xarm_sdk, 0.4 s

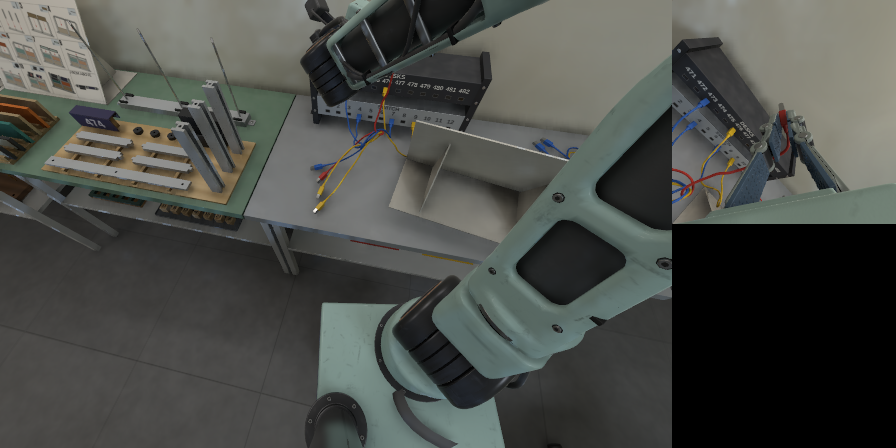R 578 65 1132, 92 -29 -25, 16 -29 94, 11. Base. Camera -15 136 1406, 49 1 -87, 3 -100 0
arm.set_servo_cartesian([578.0, 65.0, 1132.0, 104.9, -12.9, 69.2])
arm.set_gripper_position(67)
base.move(0.0, 0.0, 0.0)

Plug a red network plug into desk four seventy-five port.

arm.set_servo_cartesian([593.8, 53.2, 1107.0, 103.2, -11.2, 63.1])
arm.set_gripper_position(0)
base.move(0.0, -0.1, 0.0)
